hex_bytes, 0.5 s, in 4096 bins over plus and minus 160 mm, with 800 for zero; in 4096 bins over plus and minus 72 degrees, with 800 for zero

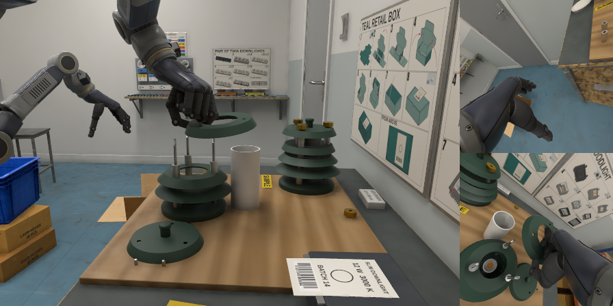R -73 123 654, -2 99 -11, 94 -2 -34, 0, tips 18 36 106, 19 57 107, 6 44 65, -10 43 57, -22 41 52. L -383 202 1081, 0 100 0, -79 0 -62, 96, tips 15 12 123, 21 -106 124, 4 -106 125, -13 -107 122, -28 -104 102. Base. Camera 321, 0 25 97, 100 0 0

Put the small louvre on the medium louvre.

A3241D7E77F38057ADFE98007DA80A7F981D8068007F68488047E68338067E982F7F6801803800800800000800800800800800800800800800800800800800800800800800800
